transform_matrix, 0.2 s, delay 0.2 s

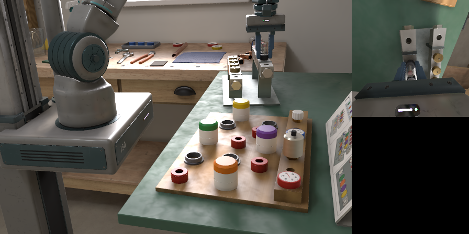R 498 366 138, 0 0 -100, -99 -12 0, 25. Base. Camera 483 -825 397, -21 91 -36, 98 21 -6
matrix: 0.125 -0.992 -0.001 0.498 -0.992 -0.125 0.004 0.366 -0.004 0.001 -1.000 0.138; gripper: 0.025
base: 0.000 0.000 0.000

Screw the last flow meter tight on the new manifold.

matrix: -0.252 -0.968 0.001 0.498 -0.968 0.252 0.004 0.366 -0.004 0.000 -1.000 0.136; gripper: 0.040
